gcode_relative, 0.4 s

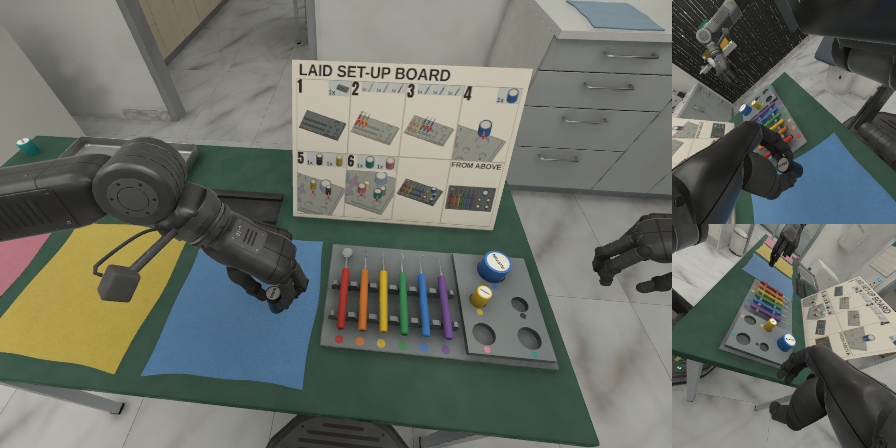R 355 -400 101, 0 1 -100, 30 95 1, 34, tips 15 22 124, 24 71 125, 6 71 126, -10 40 66, -22 39 60. L 278 119 106, -1 0 -100, 5 100 0, 16, tips 15 -31 125, 24 -61 126, 6 -63 125, -10 -43 56, -22 -42 51. Base. Head 6 49. Camera 91 7 517, 62 7 -78, 10 -100 -1

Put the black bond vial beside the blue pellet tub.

T1 G91 G1 X4.0 Y-56.8 Z0.6 A0.1 B-0.1 C-2.1 S34.0
T2 G91 G1 X15.0 Y-78.5 Z0.7 A0.4 B-0.1 C1.5 S1.4
